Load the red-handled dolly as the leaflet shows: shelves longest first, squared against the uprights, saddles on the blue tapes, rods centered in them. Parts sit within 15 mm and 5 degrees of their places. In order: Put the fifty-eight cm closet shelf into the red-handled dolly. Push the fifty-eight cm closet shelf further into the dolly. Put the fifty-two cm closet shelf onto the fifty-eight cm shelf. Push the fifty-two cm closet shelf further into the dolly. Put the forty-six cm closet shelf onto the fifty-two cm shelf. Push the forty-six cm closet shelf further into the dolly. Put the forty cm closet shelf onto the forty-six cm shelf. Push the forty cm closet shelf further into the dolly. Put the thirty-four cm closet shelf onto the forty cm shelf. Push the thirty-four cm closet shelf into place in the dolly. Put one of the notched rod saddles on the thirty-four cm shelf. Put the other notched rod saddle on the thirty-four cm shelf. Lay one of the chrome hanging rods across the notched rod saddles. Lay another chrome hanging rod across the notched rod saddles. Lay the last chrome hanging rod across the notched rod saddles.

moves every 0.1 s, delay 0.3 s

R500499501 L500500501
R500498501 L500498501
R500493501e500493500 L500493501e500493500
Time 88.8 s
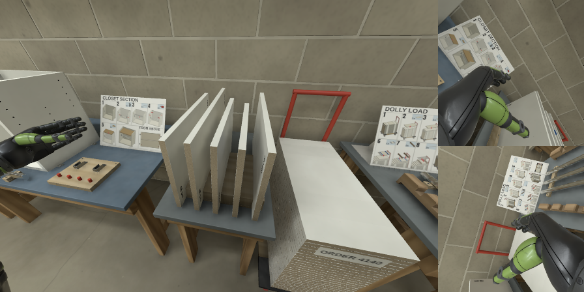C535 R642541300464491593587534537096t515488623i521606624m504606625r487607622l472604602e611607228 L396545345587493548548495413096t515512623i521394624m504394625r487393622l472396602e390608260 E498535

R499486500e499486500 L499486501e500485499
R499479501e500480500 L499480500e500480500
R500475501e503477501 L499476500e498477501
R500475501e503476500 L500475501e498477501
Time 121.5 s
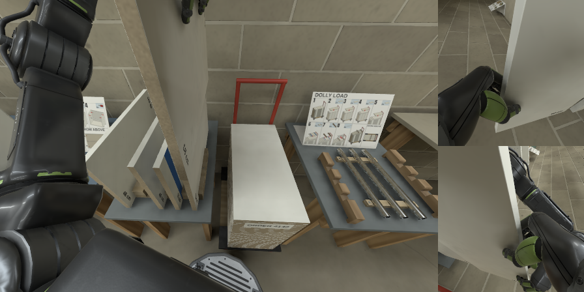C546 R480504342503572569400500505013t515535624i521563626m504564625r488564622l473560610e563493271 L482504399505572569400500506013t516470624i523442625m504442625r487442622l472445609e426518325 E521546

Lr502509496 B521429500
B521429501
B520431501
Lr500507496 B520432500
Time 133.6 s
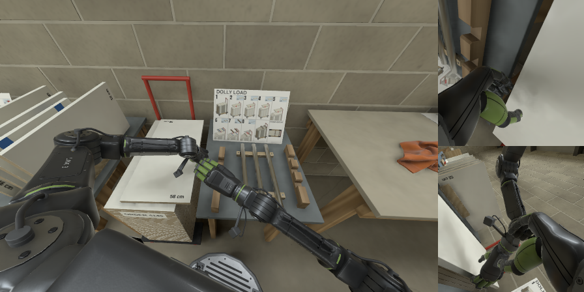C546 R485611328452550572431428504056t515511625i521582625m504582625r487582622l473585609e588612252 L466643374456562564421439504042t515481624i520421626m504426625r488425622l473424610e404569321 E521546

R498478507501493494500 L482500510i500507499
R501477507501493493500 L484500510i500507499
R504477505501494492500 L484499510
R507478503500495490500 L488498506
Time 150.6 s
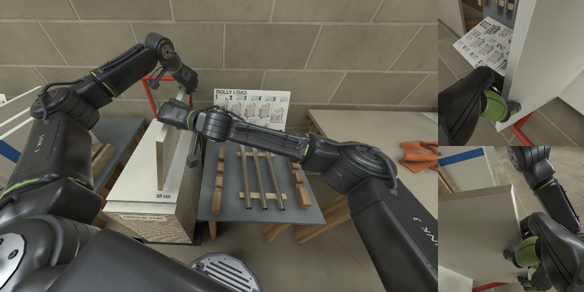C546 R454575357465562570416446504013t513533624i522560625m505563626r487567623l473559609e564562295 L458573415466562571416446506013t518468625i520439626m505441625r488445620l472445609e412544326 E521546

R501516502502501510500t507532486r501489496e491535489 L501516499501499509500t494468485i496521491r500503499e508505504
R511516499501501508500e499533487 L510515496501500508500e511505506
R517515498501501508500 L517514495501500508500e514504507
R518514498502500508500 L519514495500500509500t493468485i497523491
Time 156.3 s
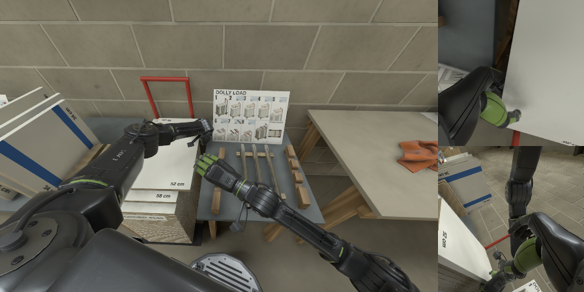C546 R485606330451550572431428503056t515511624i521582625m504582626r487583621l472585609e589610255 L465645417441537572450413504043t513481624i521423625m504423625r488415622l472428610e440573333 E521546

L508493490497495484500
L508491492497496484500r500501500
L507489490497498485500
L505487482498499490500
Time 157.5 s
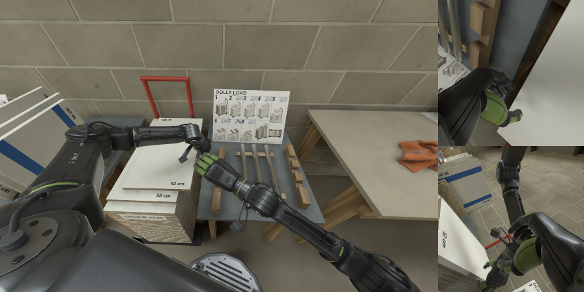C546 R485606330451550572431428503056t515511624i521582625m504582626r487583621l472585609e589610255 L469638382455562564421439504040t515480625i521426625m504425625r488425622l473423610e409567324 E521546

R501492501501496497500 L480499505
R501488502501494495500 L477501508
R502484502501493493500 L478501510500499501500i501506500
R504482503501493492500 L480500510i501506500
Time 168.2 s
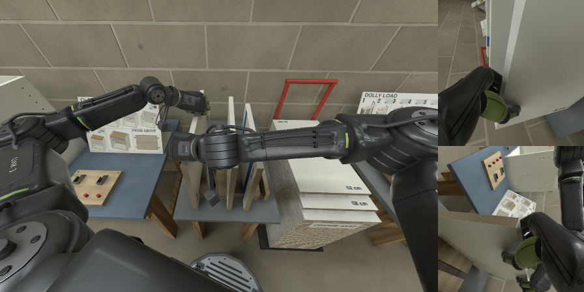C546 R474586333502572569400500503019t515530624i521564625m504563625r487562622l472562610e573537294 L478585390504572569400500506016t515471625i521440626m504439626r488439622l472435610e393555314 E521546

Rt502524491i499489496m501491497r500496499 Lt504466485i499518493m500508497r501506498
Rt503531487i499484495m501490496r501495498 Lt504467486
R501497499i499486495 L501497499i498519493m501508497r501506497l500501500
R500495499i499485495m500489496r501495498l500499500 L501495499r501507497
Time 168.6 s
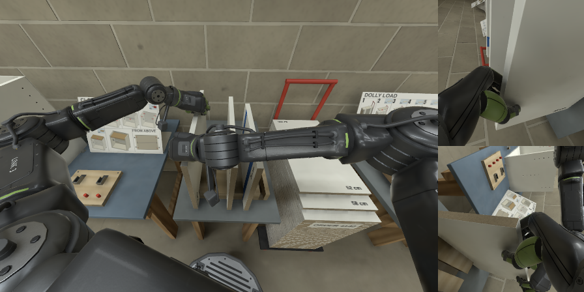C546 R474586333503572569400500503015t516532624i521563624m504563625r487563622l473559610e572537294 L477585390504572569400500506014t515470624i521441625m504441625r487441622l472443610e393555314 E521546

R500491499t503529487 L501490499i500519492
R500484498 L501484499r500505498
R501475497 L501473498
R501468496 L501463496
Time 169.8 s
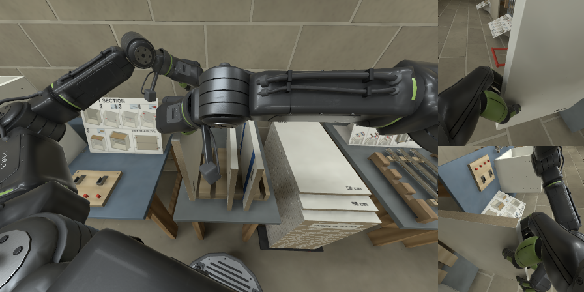C546 R475554329503572569400501503013t516534624i520562625m504562626r488562621l472559610e573516286 L477554387504572569400499506013t517470624i521442626m505441625r487442622l472444610e397545317 E521546

R501447490e493480489 L501444490e514478506
R500446490e491480489 L501444489e516476506
R500446490e489481489 L500444489e517475505
R501448490e488482488 L500446489e518474503
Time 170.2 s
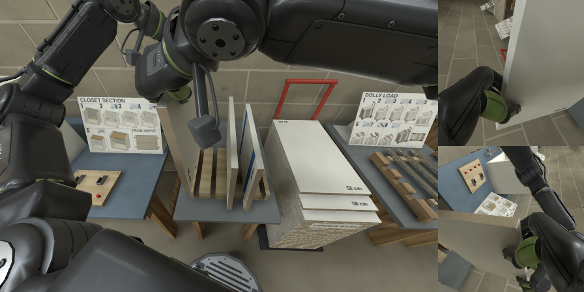C546 R475534327503572569400501503013t516534624i520562625m504562626r488562621l472559610e572508282 L477534384504572569400500506013t517470624i522442626m505441625r487442622l472444610e401538319 E521546

R501457491e490482486 L501455490e515477501
R501469493e492483486 L501467492e511483500
R501483496501500501500e496490491 L501481495
hold
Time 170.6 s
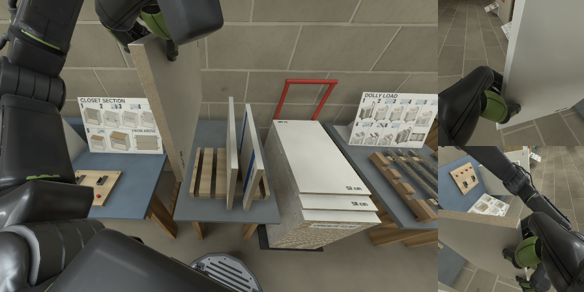C546 R474510323503572569400500503013t516534624i520562625m504562626r488562621l472559610e566498276 L477510381504573569400500506013t517469624i523442626m505441625r488441622l472444610e410524321 E521546

R501497499
Rt502529487m501489495r500496499
hold
hold
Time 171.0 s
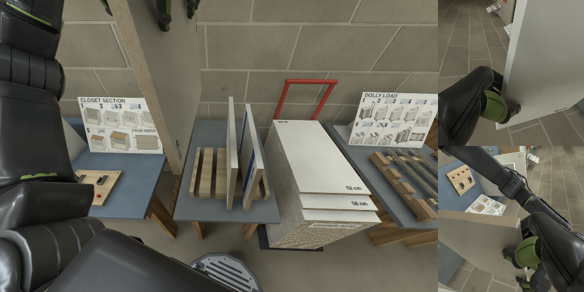C546 R474504323502572569400500503013t516534624i520562625m504562626r488562621l472559610e566495273 L477504380504573569400500506013t517469624i523442626m505441625r488441622l472444610e412522322 E521546

R501497496 L501494495
R501497496 L501494495
L501494495
hold
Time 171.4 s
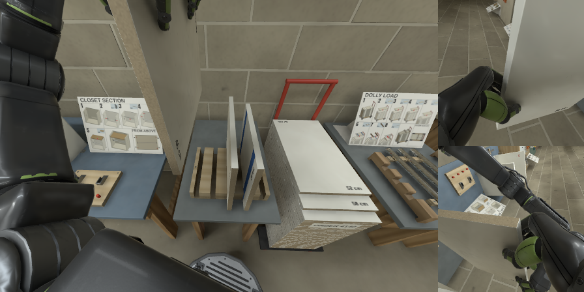C546 R474504323502572569400500503013t516534624i520562625m504562626r488562622l472559610e566495273 L477504380504572569400500506013t517469624i523442626m505441625r488441622l472444610e412522321 E521546

hold
hold
B501498500
B502494500
B504488500
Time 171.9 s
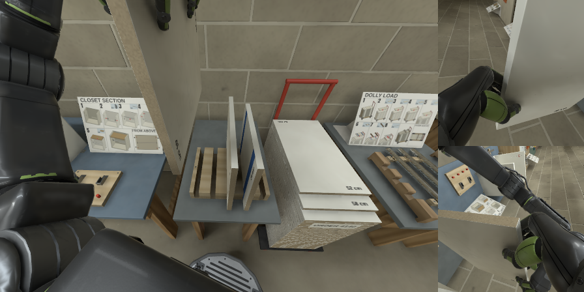C546 R474504322502572569400500503013t516534624i520562625m504562626r488562622l472559610e566495273 L477504380504572569400500506013t517469624i523442626m505441625r488441622l472444610e412522321 E521546

B505482500
R505497497 B507477500
B509472499
B511467499
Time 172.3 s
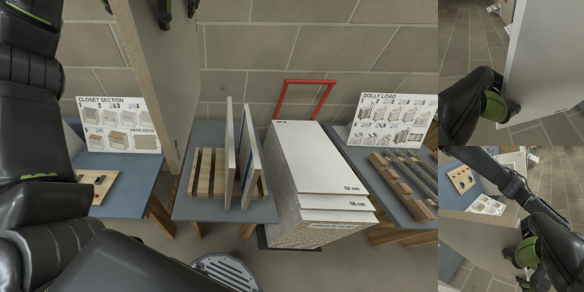C546 R475504322502572569400500503013t516534624i520562625m504562626r488562621l472559610e567495273 L478504380504572569400500506013t517470624i523442626m505441625r488441622l472444610e414522321 E521546

B513462500
B514458500
B515453500
B516449499
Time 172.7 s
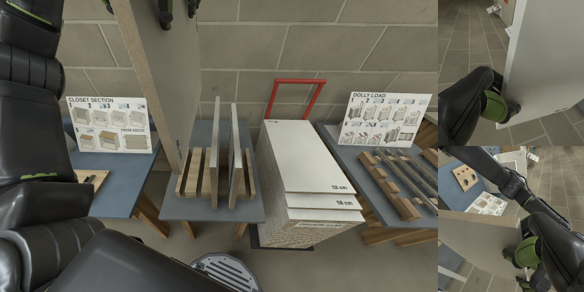C546 R475504322502572569400500503013t516534624i520562625m504562626r488562622l472559610e565495273 L478504380504572569400500506013t517469624i523442626m505441625r488441622l472444610e411522322 E521546

Lt501468486i497519492m500509496 B517446499
B519443499
B520439500
B520437500
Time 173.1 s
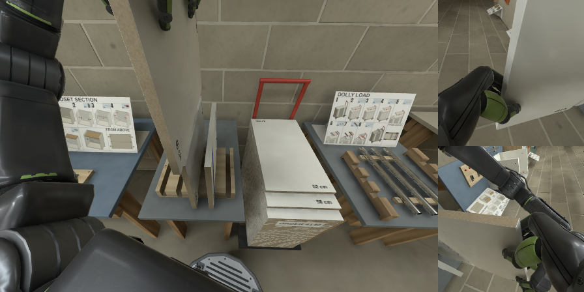C546 R475504322502572569400500503013t516534624i520562625m504562626r488562622l472559610e567495273 L478504380504572569400500506013t517470624i523442626m505441625r488441622l472444610e413522322 E521546

B521435499
B522433499
B522431499
B522430499
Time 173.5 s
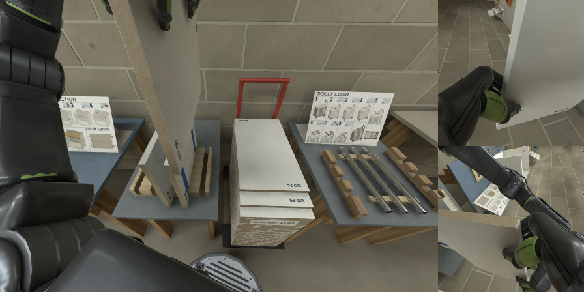C546 R475504322502572569400500503013t516534624i520562625m504562626r488562622l472559610e562495273 L477504380504572569400500506013t517470624i524442626m505441625r488441622l472444610e409522322 E521546

B523430499
B523430500
Li496520491r501507497 B523431500
B522431499
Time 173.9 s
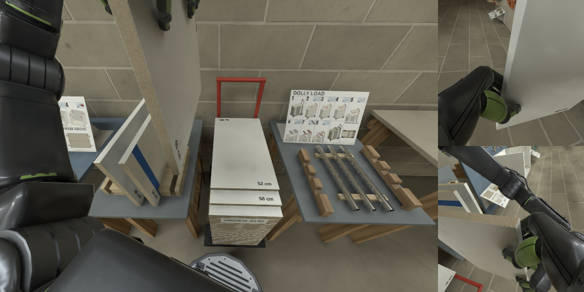C546 R474504322502572569400500503013t516534624i520562625m504562626r488562622l472559610e566495273 L477504380504572569400500506013t517470624i524442626m505441625r488441622l472444610e412522322 E521546

B522433499
Li498519492r501506497 B521434499
B520436499
B520439500
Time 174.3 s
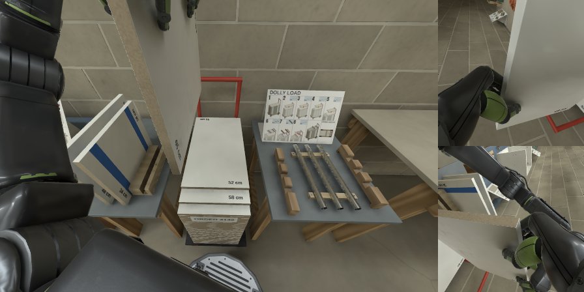C546 R474504322502572569400500503013t516534624i520562625m504562626r488562622l472559610e565495273 L477504380504572569400500506013t517470624i522442626m505441625r488441622l472444610e412522321 E521546

Rt501529487i501485494 B519442500
B518445500
B517448499
Ri499487495 B516452499
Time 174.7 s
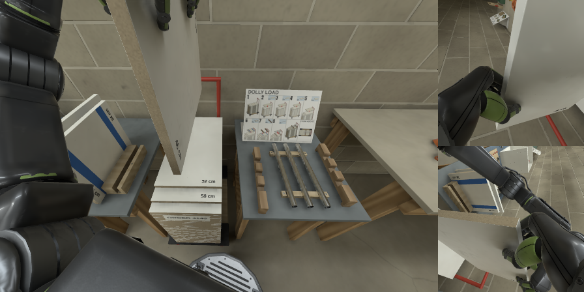C546 R474504322502572569400500503013t516534624i521562625m504562626r488562622l472559610e565495273 L477504380504572569400500506013t517469624i522442626m505441625r488441621l472444610e411522321 E521546

Lt500468486m500509495r500505498 B514456499
B512461500
B511466500
B510471500
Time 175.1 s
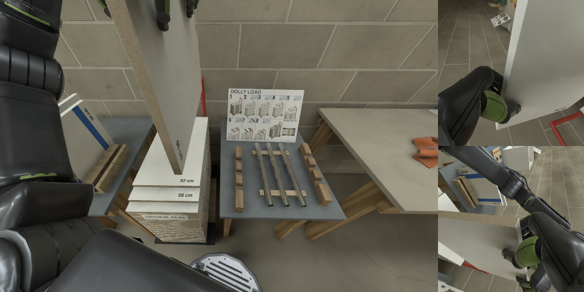C546 R474504322502572569400500503013t516533624i523561625m505562626r488562622l472559610e565495273 L477504380504573569400500506013t517470624i522442626m505441625r488441621l472444610e411522321 E521546

B508476500
B506481500
B504486500
B503491500
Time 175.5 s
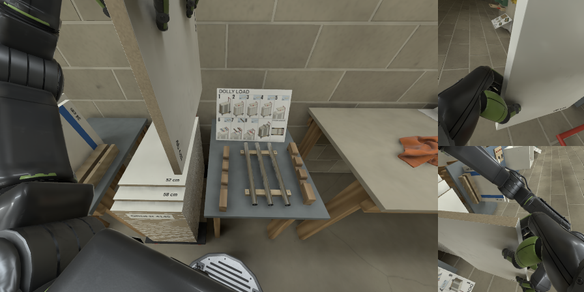C546 R474504322502572569400500503013t516533624i523561625m505562626r488562622l472559610e564495273 L476504380504572569400500506013t517470624i522442626m504441625r488441621l472444610e411522321 E521546

hold
hold
hold
hold
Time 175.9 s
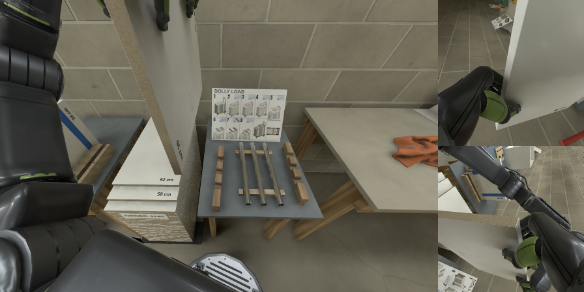C546 R474504322502572569400500503013t516533624i523561625m505562626r488562622l472559610e564495273 L476504380504572569400500506013t517470624i522442626m504441625r488441621l472444610e411522321 E521546

hold
R503498497 L503496497
R500502500500500502500 L500500499500500501500
R496508504500500503500 L496506503500500503500
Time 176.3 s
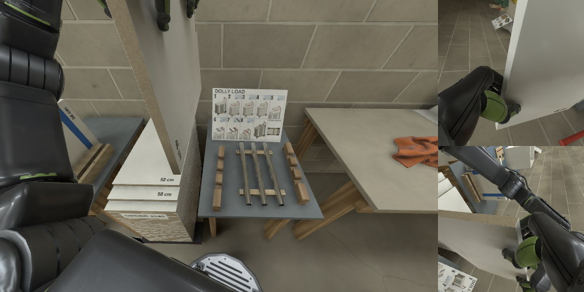C546 R474504322502572569400500503013t516534624i523562625m505562626r488562622l472559610e566495273 L477504380504573569400500506013t517470624i522442626m504441625r488441621l472444610e412522321 E521546

R493517510501500506500 L492515510501499506500
R490525516501500509500 L489523515501499509500
R488532520500500511500 L488531520501500511500
R487536523500500513500e503525518 L487535522500500512500
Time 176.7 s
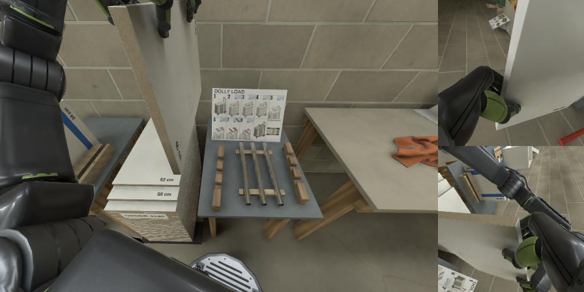C546 R472509325499572570400495503013t516533624i523561625m505562626r488562622l472559610e567498276 L475508383500572569400495506013t517469624i522442626m504441625r488442621l472444610e411524322 E521546

R486538523501501513500e502520514 L486535523501499512500
R486537523501501513500t502528488i498487495m500488494r500494498e498510508 L486535522501499513500
R486537523501500514500e495511508 L486535521501500513500
R487537523501500514500 L485536521501500513500t499468486i498520491
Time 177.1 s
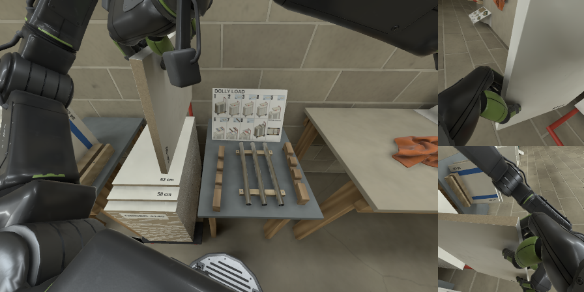C546 R467523334488571569402480503013t515533624i523561625m505562626r488563622l472559610e568505281 L469523392489572569402480505013t517469624i522441626m504442624r488442621l472444610e411528323 E521546

R487538524501500514500 L485536522501500513500
R486538525501500514500 L486536523501499514500e505508505
R487539525501500513500 L487537523501499514500t497468486i496522490e507508506
R487538525501501514500 L487536522501500514500e509509506
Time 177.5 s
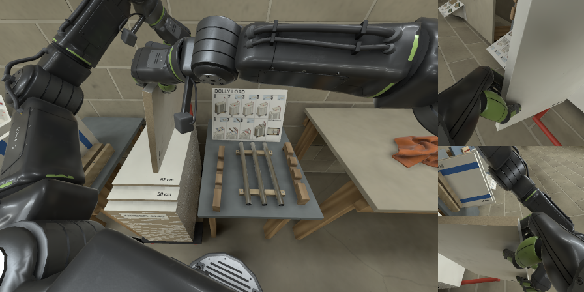C546 R460541345475567570407462503013t514533624i522561625m504563626r487564622l472559610e567513286 L462540403476568569407463505013t518469624i523441626m504442624r488443621l472444610e411533325 E521546

R487538524502501514500t505528488 L486536521500500514500i494524489m500507497r501501500e512511507
R488537524502501513500 L487534519501500513500t493467486i490526488m500505498e512511507
R491535520502501511500 L491532515501500511500e512510508
R495531514501501510500 L495530511500500510500i496524489m501506497e512510506
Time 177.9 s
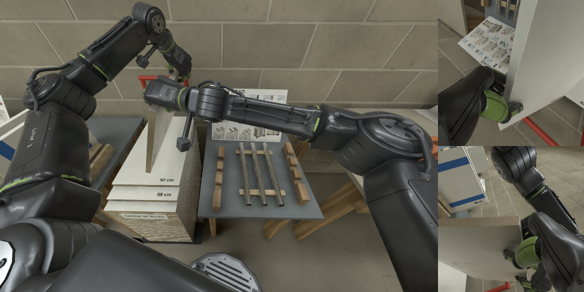C546 R451561357461560570417444502013t513534624i522561624m504563626r487566623l472559610e562548296 L454561416462561570417444504013t522470624i529441626m504444623r489445620l472444610e415539327 E521546

R502525507501500509500t508529488i499489496r501489496 L502524505500500509500t498468486i499522491m501507497r499501500e513509507
R508521502501500508500 L509520500501500508500i501521491e511508505
R514515498502501508500 L516515497501500507500
R517515497501501509500 L518514495501499508500i499523490m500507497r500501500
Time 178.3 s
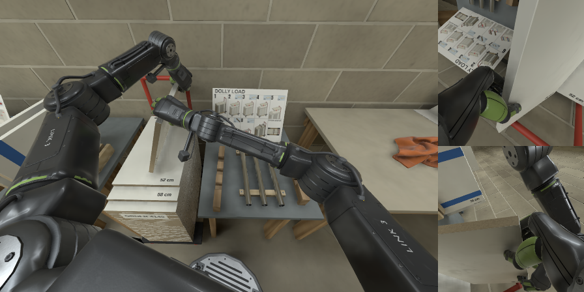C546 R449575365454555570425434502013t511533623i522559624m504563626r487568623l472559610e557566295 L451574423455556570425434504013t517469624i518440626m504442624r489445620l472444610e418542329 E521546

R516515498501500509500t510530487i499490496 L517514496501499508500
R512519499501500508500 L513517496500500509500t496469486i496525489m500507497r500502499
R506523499501501508500 L505522496500500509500i494526488
R500526499500501507500 L500525496500499508500
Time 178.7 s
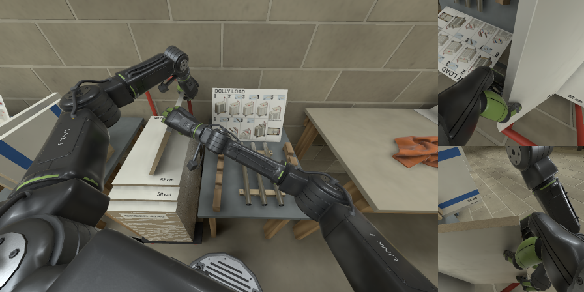C546 R454583365449549570432427501013t512533623i522560624m504563626r488567623l472559610e559580291 L456583424450551570431427504013t519469624i525439626m505442624r488445621l472444610e422545331 E521546

R496528499500501507500 L497527496500499507500
R495529498500501506500 L496527498500500506500t497470486i498523490r501505498
R495528498500500505500e482512491 L495525498500500505500t498470487i500521491m501509496
R494523498500500504500t506530487i498488496r500495498e484505496 L495521498501500503500i502519493
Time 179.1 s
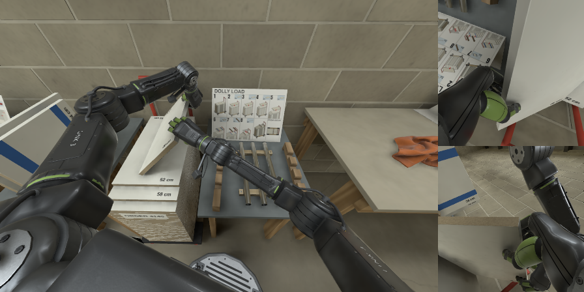C546 R455596365444543571440420501013t516533624i522560624m504562625r488563622l472559610e555594284 L457595423444544570440420503013t516468624i520440626m504440625r487442621l472444610e427550333 E521546

R495516497500501503500e487503498 L497514498501500502500t499471487i504518493
R497510497e491502499 L497508498i500521492r501509496
R499503498e494500500 L499501498
R500500498
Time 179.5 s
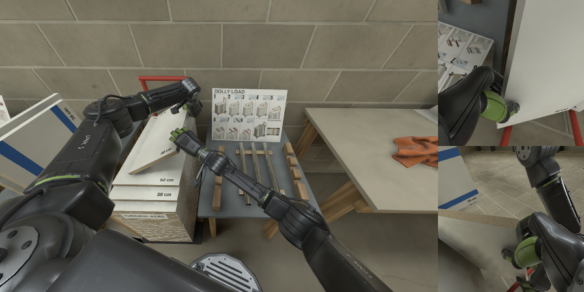C546 R452606365441540571444417501013t517532624i521560624m504560625r487560621l472559610e550598281 L455606423442541570445417504013t515467624i520440626m505439626r488439622l472444610e427554333 E521546

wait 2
R501500499t502516495i500493498m500495498r500499500 L501497498
R501501499t500500499i500499500m500499500r500500501 L501498498
R502502498t500498500i500502500m500502500r500502500l500502500 L502500498t500472488
R504502497500500501500t500496500i500504500m500504500r500504500l500505500e503499502 L503500498
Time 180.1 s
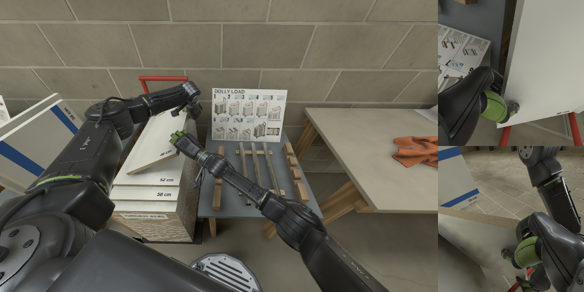C546 R452608365441539571445416501013t517532624i521561624m504560624r487560620l472559610e549599281 L455608423442541570446416504013t515467623i520439626m505438626r488438622l472444610e427556333 E521546

R514500491t500490500i500512500m500509500r500509500l500514500e516503499 L504502498501500501500
R525495485t499480500i500524500m500516500r500516501l500520500 L504504498
R534492478500500500500t499483500i500517501m500515501 L507510497500500501500
R537490471500500498500t499490500i500509500m500513500r500512500l501511499 L509517497500499502500
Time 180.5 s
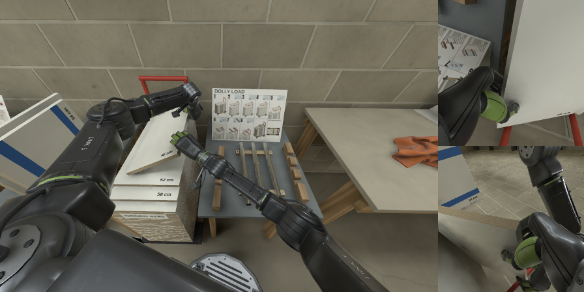C546 R453609365441539571446416501020t517529624i521564624m504563625r487563621l472563610e552600280 L455609423442541570446416504013t515467623i520439626m505438626r488437622l472444610e429556333 E521546

R537489466500500495500t499497500m500506500r500508500l501506499 L511529498501500503500
R534488463500500492500t499500500i500499500m500503500 L511537498501500503500t501473489i500520492r501512495e523518502
R532487461500499491500l500502500 L509538497500500503500e524518501
R531487462500499491500 L506533498501500502500t504474490m499513494r501515494
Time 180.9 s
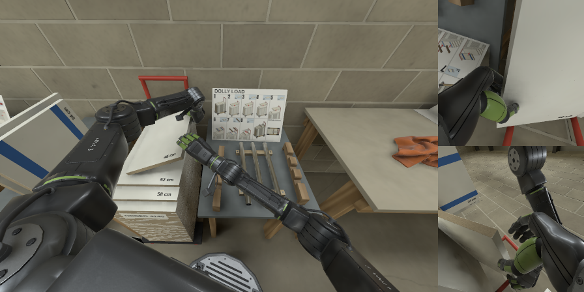C546 R468606355442540571444417501055t516511624i521583625m504581625r487579622l472582609e571605272 L458616423440538570449414503013t513467623i520440626m505438626r488436623l472444610e434561334 E521546

R526490468500500492500 L503527498501500501500
R518492476500500494500 L502521498500500501500
R509495487 L501515498500501500500t508475490m500515493r500517493
R503498496 L500510498
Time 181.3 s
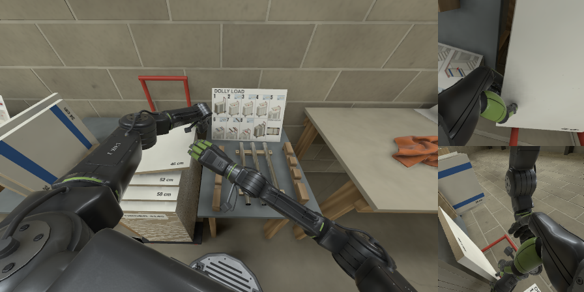C546 R482602339448548571433425501056t515511624i521582625m504582625r487583622l473585609e587605263 L462632423438535570454411503013t510466623i522440626m505436627r489431624l472444610e443568334 E521546

R501499499 L500503498t510474490
L500499498500501498500
Lt512474490r501518492
hold
